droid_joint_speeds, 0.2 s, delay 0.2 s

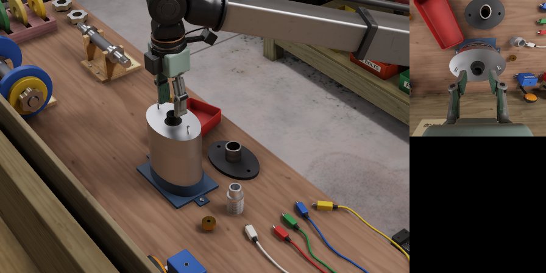R joints 27 107 267 267 0 -107 -27, 898 -434 206, 0 0 -100, 0 100 0, 46. Torso joints 598. Camera 1491 504 1011, -45 -63 -63, -80 60 -2

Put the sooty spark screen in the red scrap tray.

[0.00, -0.07, -0.010, -0.010, 0.00, 0.07, 0.00, 0.52, 0.000]
